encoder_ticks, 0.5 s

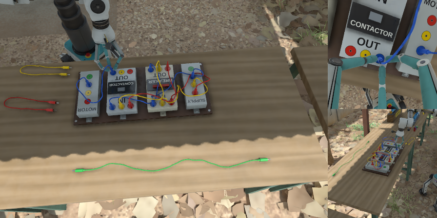R joints 116 35 -114 97 96 -82 -154, 666 -208 92, 8 -17 -98, -84 -54 2, 19, tips 0 -19 199, 13 7 199, -12 7 199. Torso joints 277. Base. Camera 1236 -496 876, -30 32 -90, 76 65 -2
3367,2441,745,3153,3137,1117,299,19,0,-19,199,13,7,199,-12,7,199,277,0,0,2048

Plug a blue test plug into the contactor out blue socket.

3341,2472,796,3084,3228,1127,211,10,0,-14,198,7,4,198,-7,4,198,277,0,0,2048
